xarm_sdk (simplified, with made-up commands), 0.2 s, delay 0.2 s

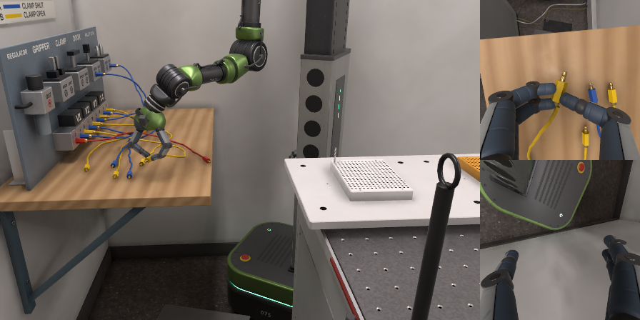R 5 -217 624, 37 16 -92, 78 48 40, 126, tips 0 -75 146, 12 74 147, -12 74 147. L 194 656 913, -12 26 -96, 94 34 -2, 3, tips 0 8 127, 12 -13 132, -12 -12 131. Base. Camera -541 1504 1346, 43 -82 -37, -89 -46 -1
right.set_servo_cartesian([5.0, -216.6, 624.0, 156.5, 3.0, 120.3])
right.set_gripper_position(850)
right.move_thumb(0.0, -74.9, 145.6)
right.move_index(11.5, 73.7, 146.7)
right.move_middle(-11.5, 73.7, 146.7)
left.set_servo_cartesian([193.6, 656.0, 913.0, -178.7, -16.5, 109.7])
left.set_gripper_position(23)
left.move_thumb(0.0, 8.2, 126.9)
left.move_index(11.5, -13.1, 132.0)
left.move_middle(-11.5, -11.7, 130.7)
base.move(0.0, 0.0, 0.0)

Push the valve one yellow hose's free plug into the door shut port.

right.set_servo_cartesian([5.1, -217.1, 623.8, 156.5, 2.9, 120.3])
right.move_thumb(0.0, -74.8, 145.6)
right.move_index(11.5, 73.6, 146.8)
right.move_middle(-11.5, 73.6, 146.8)
left.set_servo_cartesian([263.6, 592.8, 971.3, -175.3, -18.2, 98.0])
left.set_gripper_position(0)
left.move_thumb(0.0, -8.3, 114.9)
left.move_index(11.5, 4.9, 120.5)
left.move_middle(-11.5, 3.3, 121.2)
